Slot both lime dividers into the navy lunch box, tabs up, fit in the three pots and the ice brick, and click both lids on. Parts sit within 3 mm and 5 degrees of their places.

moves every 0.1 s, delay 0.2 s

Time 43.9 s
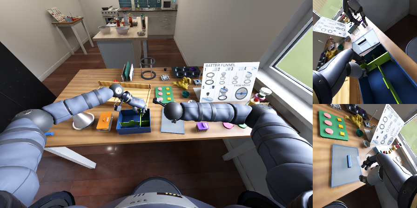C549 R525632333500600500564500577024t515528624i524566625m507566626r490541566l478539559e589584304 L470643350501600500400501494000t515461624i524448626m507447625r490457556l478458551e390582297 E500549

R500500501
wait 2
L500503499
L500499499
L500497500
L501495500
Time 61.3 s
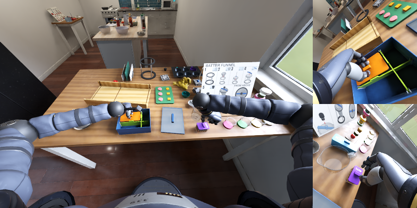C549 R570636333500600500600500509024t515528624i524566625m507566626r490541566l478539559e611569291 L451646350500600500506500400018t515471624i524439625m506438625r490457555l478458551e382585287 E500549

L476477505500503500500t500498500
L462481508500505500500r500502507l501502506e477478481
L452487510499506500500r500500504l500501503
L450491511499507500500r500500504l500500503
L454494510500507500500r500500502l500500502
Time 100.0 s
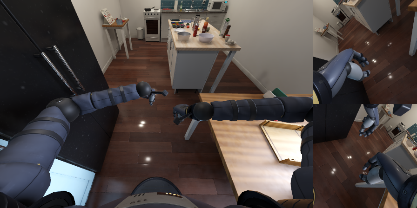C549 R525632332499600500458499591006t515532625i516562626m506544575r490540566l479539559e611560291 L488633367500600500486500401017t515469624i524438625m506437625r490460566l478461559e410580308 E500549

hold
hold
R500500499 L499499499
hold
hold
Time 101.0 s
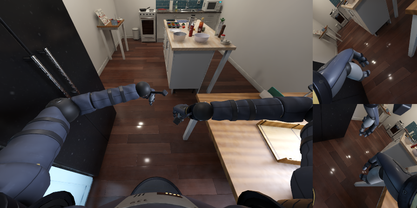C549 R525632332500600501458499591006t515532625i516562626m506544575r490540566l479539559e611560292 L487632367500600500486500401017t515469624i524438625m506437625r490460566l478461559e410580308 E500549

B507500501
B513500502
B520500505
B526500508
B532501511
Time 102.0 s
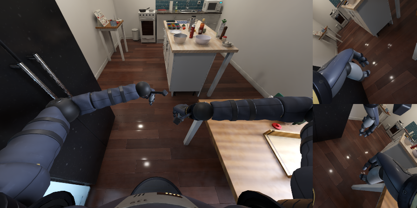C549 R525632332500600501458499591006t515532625i516562626m506544575r490540566l479539559e612560292 L487632367500600500486500401017t515469624i524438625m506437625r490460566l478461559e410581309 E500549

B561502507
B564502508
B567502506
B569502505
B571502504
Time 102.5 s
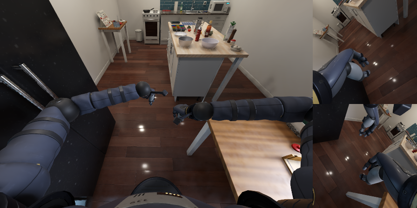C549 R525632332500600501458499591006t515532625i516562626m506544575r490540566l479539559e611560292 L487632367500600500486500401017t515469624i524438625m506437625r490460566l478461559e410580308 E500549

B572501504
B573501503
B572501504
B572501505
B571501505
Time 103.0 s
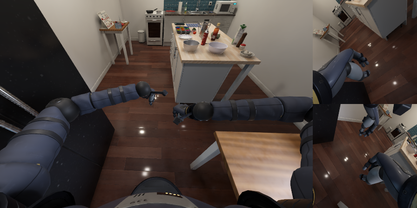C549 R525632332500600501458499591006t515532625i516562626m506544575r490540566l479539559e611560292 L487632367500600500486500401017t515469624i524438625m506437625r490460566l478461559e410580308 E500549

B570501505
B567501504
B564501504
B561501504
B558501503
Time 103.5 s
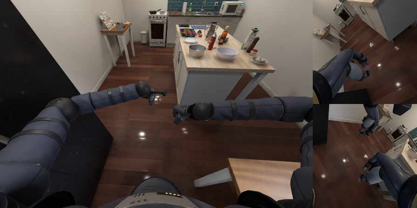C549 R525632332500600500458499591006t515532625i516562626m506544575r490540566l479539559e611560291 L487632367500600500486500401017t515469624i524438625m506437625r490460566l478461559e410580308 E500549

B554501503
B549501503
B543501502
B538500501
B533500500
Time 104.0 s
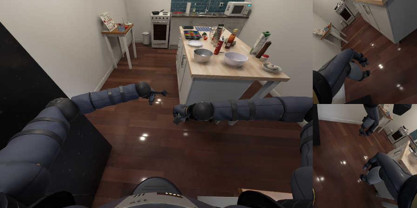C549 R525632332500600500458499591006t515532625i516562626m506544575r490540566l479539559e611560291 L487633367500600500486500401017t515469624i524438625m506437625r490460566l478461559e410580307 E500549

B527500501
B521500501
B515500501
B509500501
hold
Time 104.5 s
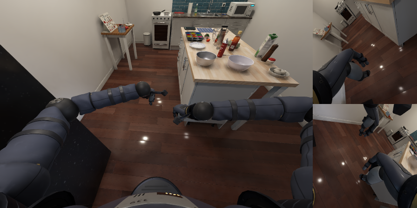C549 R525632332500600500458500591006t515532625i516562626m506544575r490540566l479539559e611560291 L487633367500600500486500401017t515469624i524438625m506437625r490460566l478461559e410580307 E500549

hold
hold
hold
hold
hold
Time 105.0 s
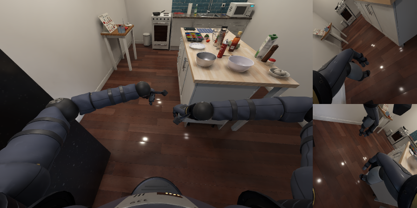C549 R525632332500600501458499591006t515532625i516562626m506544575r490540566l479539559e611560292 L487632367500600500486500401017t515469624i524438625m506437625r490460566l478461559e410580308 E500549

hold
hold
B501500499
B503500496
B507500491
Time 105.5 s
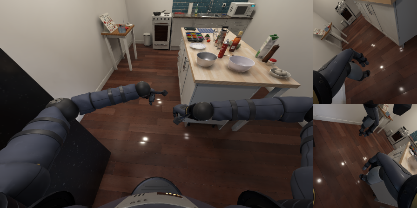C549 R525632332500600501458499591006t515532625i516562626m506544575r490540566l479539559e611560292 L487632367500600500486500401017t515469624i524438625m506437625r490460566l478461559e410580308 E500549

B513500484
B518500478
B522499472
R501501501 L501501501 B526499467
L502500500 B530499463
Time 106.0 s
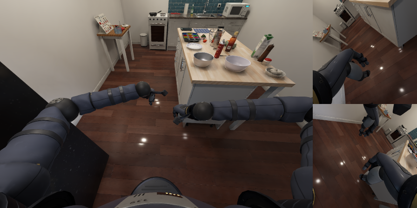C549 R525632332500600501458499591006t515532625i516562626m506544575r490540566l479539559e612560292 L487632367500600500486500401017t515469624i524438625m506437625r490460566l478461559e410581309 E500549

R501500500 B535499460
B539498454
B543498449
B546497445
B550497441
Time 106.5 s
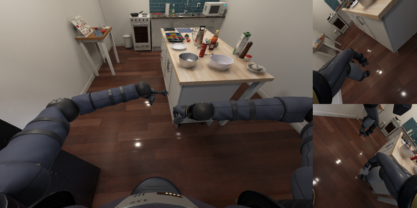C549 R525632332500600501458499591006t515532625i516562626m506544575r490540566l479539559e612560292 L488632367500600500486500401017t515469624i524438625m506437625r490460566l478461559e410581309 E500549

B554496437
R501500500 B557496435
B560496432
B562496430
R501500500 L502500500 B564495426
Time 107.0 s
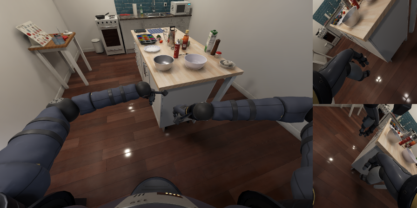C549 R525632332500600501458499591006t515532625i516562626m506544575r490540566l479539559e612560292 L488632367500600500486500401017t515469624i524438625m506437625r490460566l478461559e410581308 E500549

L502500500 B567495423
B569495422
B570494420
B571494417
B573494418
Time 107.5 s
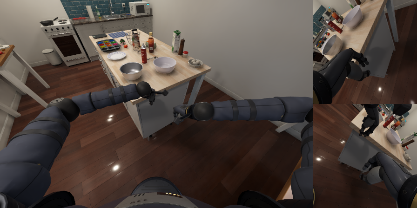C549 R525632332500600501458499591006t515532625i516562626m506544575r490540566l479539559e612560292 L488632367500600500486500401017t515469624i524438625m506437625r490460566l478461559e410581308 E500549

B574494417
B574493415
B574493415
B574494417
B574494418
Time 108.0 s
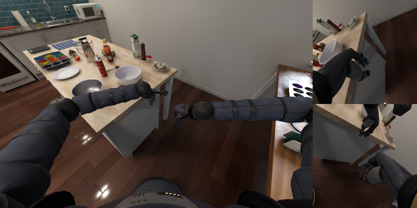C549 R526632332500600501458499591006t515532625i516562626m506544575r490540566l479539559e612560291 L488632367500600500486500401017t515469624i524438625m506437625r490460566l478461559e411581308 E500549

R501500499 B573494417
B572493417
B570494419
L502499499 B569494422
B567494425
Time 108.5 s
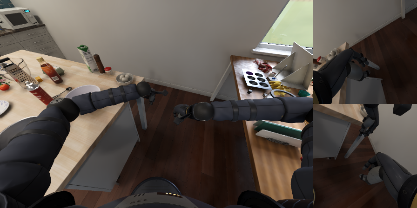C549 R526632332500600501458499591006t515532625i516562626m506544575r490540566l479539559e612560291 L488633367500600500486500401017t515469624i524438625m506437625r490460566l478461559e411581308 E500549

B565494427
B563495431
B560495435
B557496438
R500499499 B554496442
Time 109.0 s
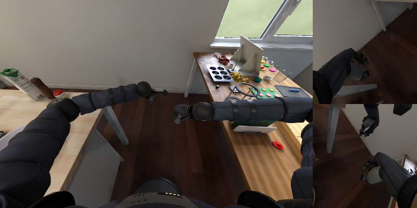C549 R526632332500600500458499591006t515532625i516562626m506544575r490540566l479539559e612560291 L488632367500600500486500401017t515469624i524438625m506437625r490460566l478461559e411580308 E500549

B551497447
L499499499 B547497451
B544498455
B540498459
B536498464
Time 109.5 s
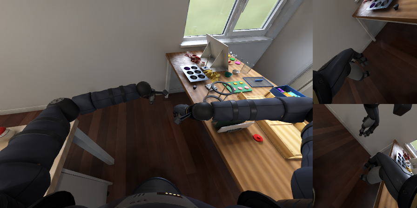C549 R525632332500600500458499591006t515532625i516562626m506544575r490540566l479539559e612560291 L488632367500600500486500401017t515469624i524438625m506437625r490460566l478461559e410580308 E500549

B531499468
B527499475
R499499499 B523499479
B519500483
R498500500 L498500499 B514500488
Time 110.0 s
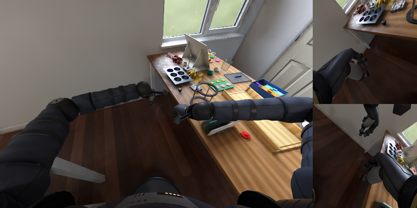C549 R525632332499600500458499591006t515532625i516562626m506544575r490540566l479539559e611560291 L488632367500600500486500401017t515469624i524438625m506437625r490460566l478461559e410580308 E500549

R499500499 B509500491
B505500494
R500499498
hold
hold
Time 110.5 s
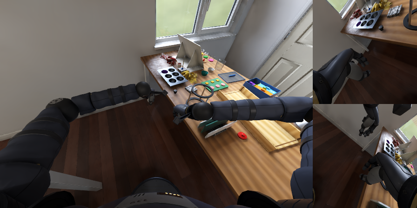C549 R525632332500600500458499591006t515532625i516562626m506544575r490540566l479539559e611560291 L487633367500600500486500401017t515469624i524438625m506437625r490460566l478461559e410581308 E500549

hold
hold
hold
hold
hold
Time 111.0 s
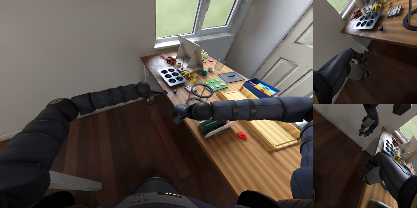C549 R525632332500600501458499591006t515532625i516562626m506544575r490540566l479539559e611560292 L487632367500600500486500401017t515469624i524438625m506437625r490460566l478461559e410581308 E500549

hold
B504500502
B511500504
B520500508
B528500513
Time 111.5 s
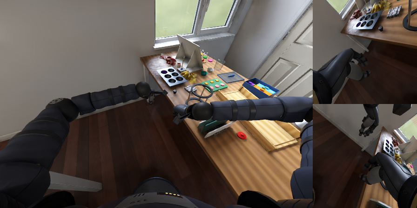C548 R525632333500600501458499591006t515532625i516562626m506544575r490540566l479539559e611560292 L487632367500600500486500401017t515469624i524438625m506437625r490460566l478461559e410581308 E500549

B536501518
B543501520
B550501520
B555502521
L500501501 B560502524
